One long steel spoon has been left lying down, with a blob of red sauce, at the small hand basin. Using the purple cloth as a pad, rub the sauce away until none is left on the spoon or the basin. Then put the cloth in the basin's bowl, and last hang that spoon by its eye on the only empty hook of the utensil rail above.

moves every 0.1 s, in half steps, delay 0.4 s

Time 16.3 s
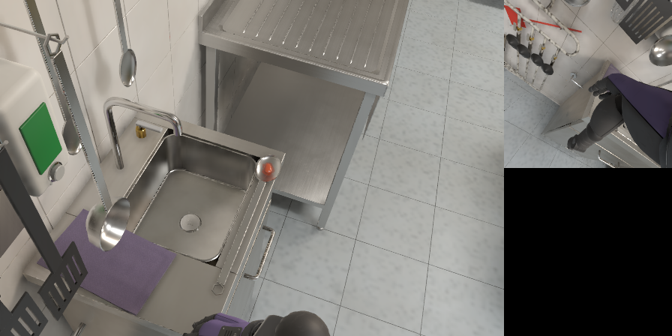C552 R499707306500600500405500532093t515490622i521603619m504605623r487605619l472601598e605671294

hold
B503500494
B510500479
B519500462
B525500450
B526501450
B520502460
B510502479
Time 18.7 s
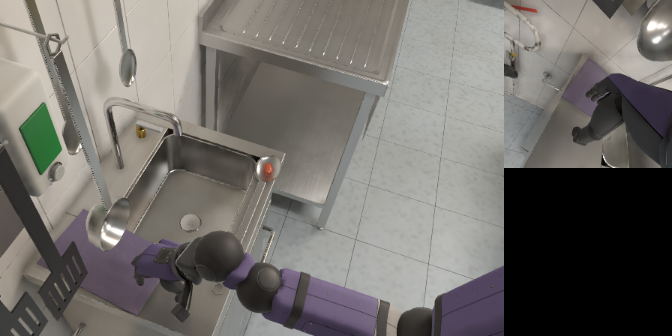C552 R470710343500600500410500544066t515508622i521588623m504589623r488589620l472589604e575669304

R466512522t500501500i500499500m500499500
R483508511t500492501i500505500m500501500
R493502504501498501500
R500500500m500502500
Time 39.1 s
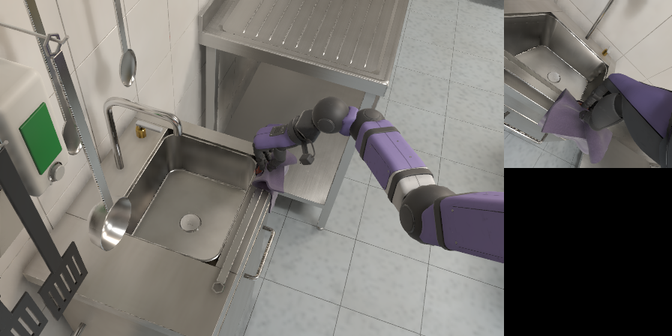C552 R525719425500600500405500533000t515538622i521553621m503551624r488548620l472550606e584654351

R503502506
R501502507
R501504507
R501502507
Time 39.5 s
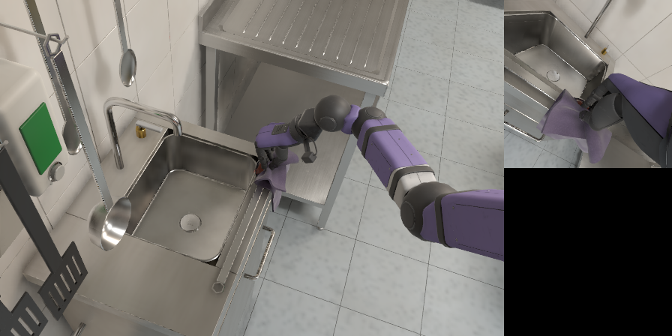C552 R526719426500600500405500533000t515538622i521553621m503551624r488548620l472550606e585654352

R500502508
R498502507
R497502506
R497504506
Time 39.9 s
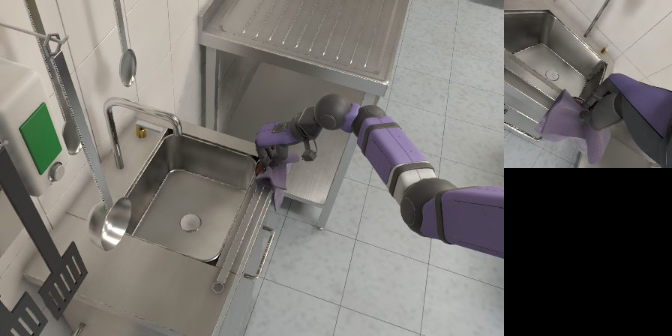C552 R527719428500600500405500532000t515538622i521553621m503551624r488548620l472550606e584653353

R496502507
R494502503
R494504503
R496502501
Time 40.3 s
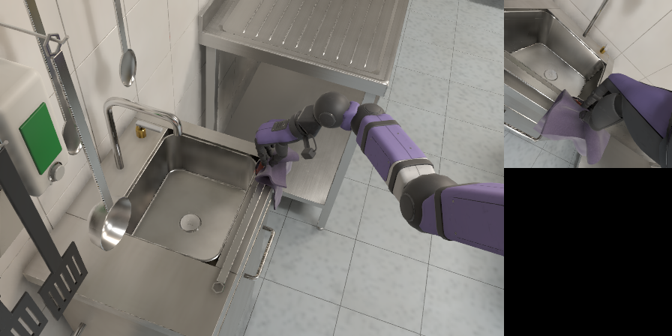C552 R526719429500600500405500533000t515538622i521553621m503551624r488548620l472550606e584652355

hold
hold
hold
hold
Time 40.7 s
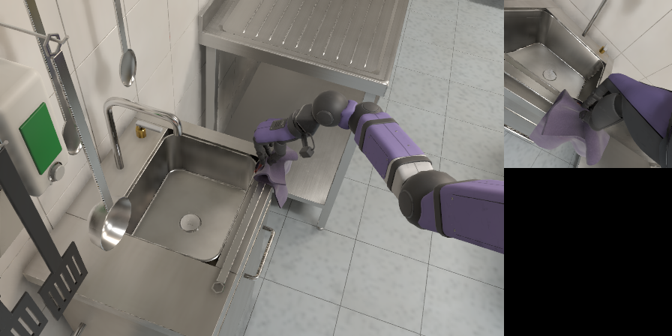C552 R525719430500600500405500533000t515538622i521553621m503551624r488548620l472550606e583651356

hold
R506486497
R513472493
R526468492501504501500
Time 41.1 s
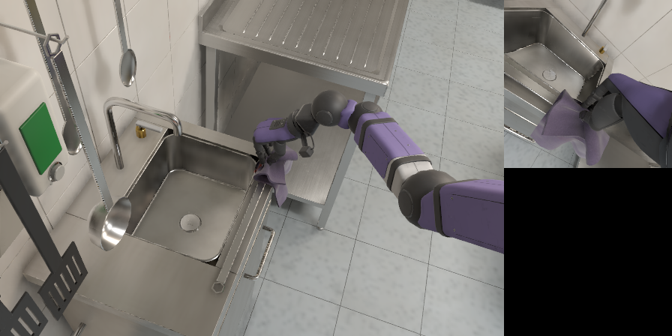C552 R525719430500600500405500533000t515538622i521553621m503551624r488548620l472550606e583651356

R537470487503510506500
R556470477503516511500
R566472473504520513500
R560476476504518510500
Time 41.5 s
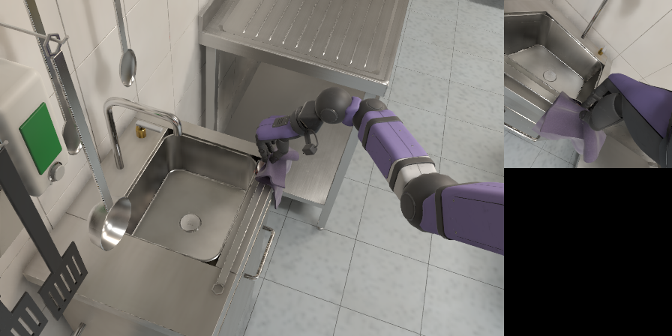C552 R527715429500600501406500533000t515538622i521553621m503551624r488548620l472550606e584651355

R541484482501514507500
R521490493
hold
R500500500500500500500
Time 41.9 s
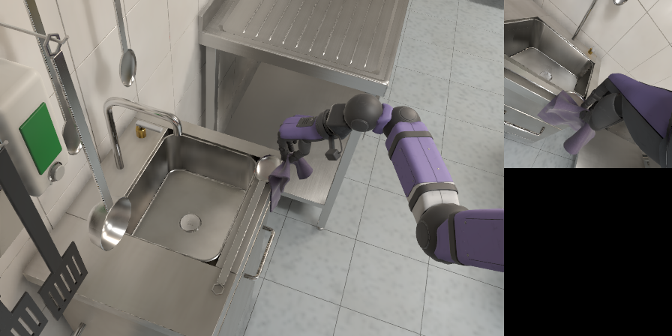C552 R539709424493600504411492544000t515539622i521553621m503551624r488548620l472550606e591659345

hold
hold
hold
hold
